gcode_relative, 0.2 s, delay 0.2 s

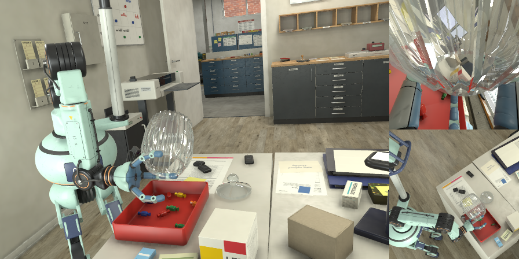R 519 152 119, 72 70 0, 65 -67 36, 109, tips 0 -49 155, 64 44 147, -53 31 148. Camera 1274 -132 467, -85 45 -26, 49 87 -10

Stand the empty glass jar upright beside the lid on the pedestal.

G91 G1 X-1.5 Y5.8 Z12.9 A-8.8 B-8.6 C1.1 S95.0
